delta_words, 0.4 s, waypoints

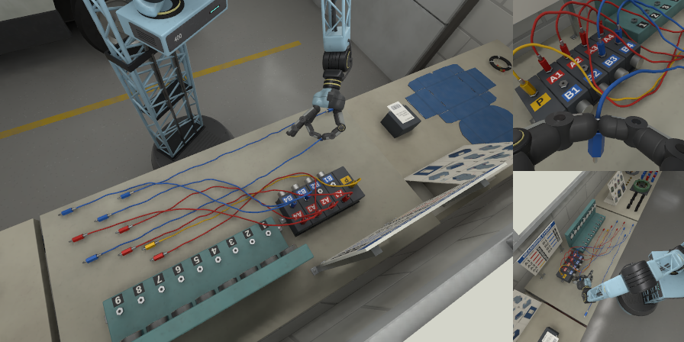R 284 747 512, -12 58 -80, -94 20 29, 0, tips 0 -13 158, 30 114 166, 0 10 160, -30 109 168. Base. Camera 907, 6 89 44, 100 -6 0

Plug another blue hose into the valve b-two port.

R left 19 up 18 near 25 tipnear 15 ccw 10 tipleft 5t500514491i500495503m500476483r500495504 B500500500
